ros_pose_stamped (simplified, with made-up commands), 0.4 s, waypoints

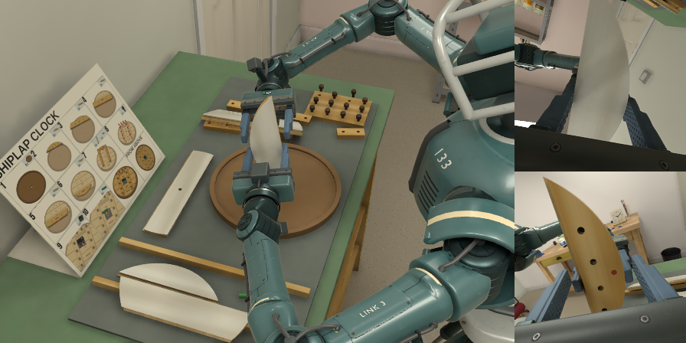R 461 -24 292, -25 97 -1, 95 24 -17, 76. L 447 5 270, 25 -97 0, 95 24 -18, 60. Base. Camera 158 858 1054, 25 -69 -68, -94 -33 -1
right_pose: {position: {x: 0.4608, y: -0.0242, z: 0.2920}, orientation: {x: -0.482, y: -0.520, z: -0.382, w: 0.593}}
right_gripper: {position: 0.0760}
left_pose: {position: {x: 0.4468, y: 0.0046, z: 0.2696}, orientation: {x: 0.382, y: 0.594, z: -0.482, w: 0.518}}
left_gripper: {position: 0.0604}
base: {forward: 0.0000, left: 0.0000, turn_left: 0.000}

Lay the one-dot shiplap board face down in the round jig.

right_pose: {position: {x: 0.4582, y: -0.0132, z: 0.2918}, orientation: {x: -0.482, y: -0.520, z: -0.382, w: 0.593}}
left_pose: {position: {x: 0.4468, y: 0.0046, z: 0.2693}, orientation: {x: 0.382, y: 0.594, z: -0.482, w: 0.518}}
left_gripper: {position: 0.0505}
base: {forward: -0.0002, left: 0.0000, turn_left: 0.000}
